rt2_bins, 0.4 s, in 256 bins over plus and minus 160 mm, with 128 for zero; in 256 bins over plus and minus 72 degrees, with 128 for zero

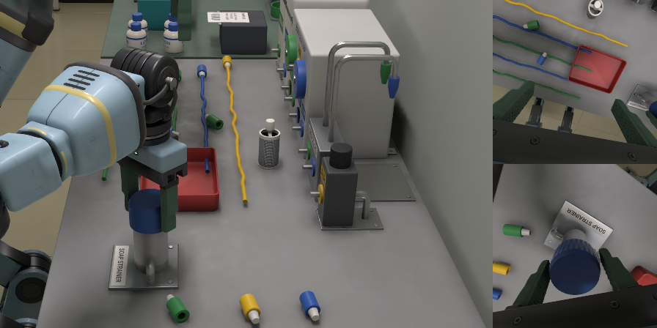R 351 -366 98, 1 0 -100, -61 80 0, 68. L 428 -57 275, 0 0 -100, 0 -100 0, 110. Camera 296 -1369 721, 17 86 -48, 98 -17 3

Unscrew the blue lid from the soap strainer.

0 128 128 128 128 128 108 98 128 128 128 128 128 128 0
